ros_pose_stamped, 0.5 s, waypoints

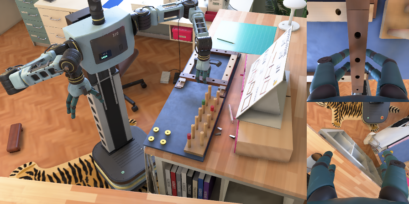R 401 -300 1218, 0 0 -100, 0 100 0, 112, tips 19 -66 131, 19 66 131, -19 66 131, -19 -66 131. L 423 348 998, 0 0 -100, 48 -88 0, 30, tips 19 22 130, 19 -24 131, -19 -23 131, -19 23 131. Base. Camera 1314 -574 2049, -61 40 -69, 62 78 -9
right_pose: {position: {x: 0.4013, y: -0.3003, z: 1.2177}, orientation: {x: 0.000, y: -1.000, z: 0.000, w: 0.001}}
right_gripper: {position: 0.1117}
right_thumb: {thumb_x: 0.0186, thumb_y: -0.0659, thumb_z: 0.1311}
right_index: {index_x: 0.0186, index_y: 0.0658, index_z: 0.1312}
right_middle: {middle_x: -0.0186, middle_y: 0.0657, middle_z: 0.1312}
right_ring: {ring_x: -0.0186, ring_y: -0.0657, ring_z: 0.1312}
left_pose: {position: {x: 0.4228, y: 0.3481, z: 0.9977}, orientation: {x: 0.969, y: 0.248, z: 0.001, w: 0.002}}
left_gripper: {position: 0.0299}
left_thumb: {thumb_x: 0.0186, thumb_y: 0.0225, thumb_z: 0.1303}
left_index: {index_x: 0.0186, index_y: -0.0236, index_z: 0.1307}
left_middle: {middle_x: -0.0186, middle_y: -0.0235, middle_z: 0.1311}
left_ring: {ring_x: -0.0186, ring_y: 0.0227, ring_z: 0.1305}
base: {forward: 0.0000, left: 0.0000, turn_left: 0.000}

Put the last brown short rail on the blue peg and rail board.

right_pose: {position: {x: 0.4011, y: -0.3007, z: 1.2176}, orientation: {x: 0.000, y: -1.000, z: 0.000, w: 0.001}}
right_thumb: {thumb_x: 0.0186, thumb_y: -0.0658, thumb_z: 0.1312}
right_index: {index_x: 0.0186, index_y: 0.0657, index_z: 0.1312}
left_pose: {position: {x: 0.4219, y: 0.3484, z: 0.9843}, orientation: {x: 0.968, y: 0.251, z: 0.000, w: 0.002}}
left_gripper: {position: 0.0149}
left_thumb: {thumb_x: 0.0186, thumb_y: 0.0068, thumb_z: 0.1249}
left_index: {index_x: 0.0186, index_y: 0.0018, index_z: 0.1211}
left_middle: {middle_x: -0.0186, middle_y: 0.0029, middle_z: 0.1204}
left_ring: {ring_x: -0.0186, ring_y: -0.0021, ring_z: 0.1210}
base: {forward: -0.0001, left: 0.0000, turn_left: 0.000}
